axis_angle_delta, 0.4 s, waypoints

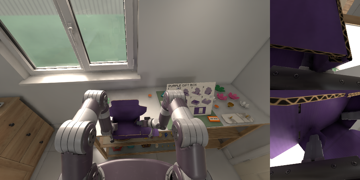R 447 -25 47, 36 70 -61, -40 71 58, 0. L 439 184 24, 57 4 -82, -5 100 2, 13. Base. Camera 23 0 827, 72 0 -69, 1 -100 0

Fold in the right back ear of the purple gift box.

right position: 1.7 2.2 -0.1; rotation: -0.18 -0.98 -0.12 1.3
left position: 0.1 0.1 -0.4; rotation: 0.53 -0.84 0.15 1.7; gripper: 0.4
base: 0.0 0.0 0.0
